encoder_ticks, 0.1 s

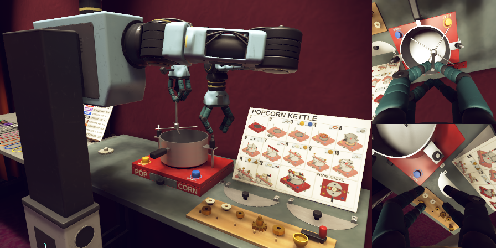R joints 78 75 -89 135 80 -85 106, 343 -246 1051, 0 0 -100, 70 -71 0, 34, tips 19 -25 131, 19 25 131, -19 25 131, -19 -25 131. L joints 87 11 -83 93 -92 98 158, 417 -34 1131, -1 2 -100, 23 97 1, 2, tips 18 7 131, 19 -11 131, -19 -5 130, -19 5 130. Torso joints 839. Base. Camera -460 -686 1301, 79 56 -25, 57 -82 -1
2932,2898,1037,3583,2956,1082,3254,34,19,-25,131,19,25,131,-19,25,131,-19,-25,131,3039,2169,1109,3104,998,3161,3850,2,18,7,131,19,-11,131,-19,-5,130,-19,5,130,839,0,0,2048

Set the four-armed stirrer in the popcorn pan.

2932,2897,1037,3583,2957,1082,3255,34,19,-25,131,19,25,131,-19,24,131,-19,-24,131,3007,2102,1071,3028,952,3109,3842,0,18,-7,124,19,10,121,-19,10,121,-19,-10,121,839,0,0,2048
